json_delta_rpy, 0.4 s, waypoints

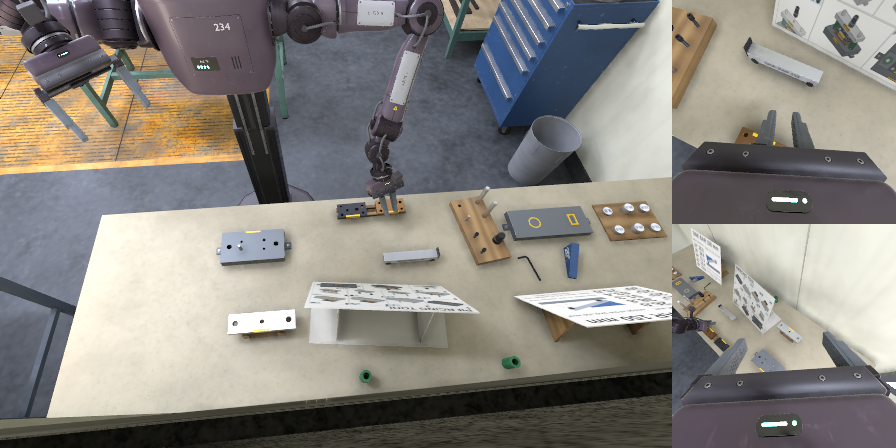R 451 -126 1477, 57 49 -65, 69 -72 6, 110. L 388 466 964, 53 24 -81, 35 -94 -5, 22. Base. Camera 938 216 1922, -47 6 -88, 9 100 2

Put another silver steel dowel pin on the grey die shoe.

{"right": {"position": {"x": 0.0, "y": 0.4, "z": 0.0}, "rotation": {"roll": 0.0, "pitch": -0.1, "yaw": 0.0}}, "left": {"position": {"x": -9.1, "y": 153.2, "z": 1.6}, "rotation": {"roll": 3.4, "pitch": -8.7, "yaw": 26.1}}, "base": {"forward": -0.1, "left": 0.0, "turn_left": 0.0}}
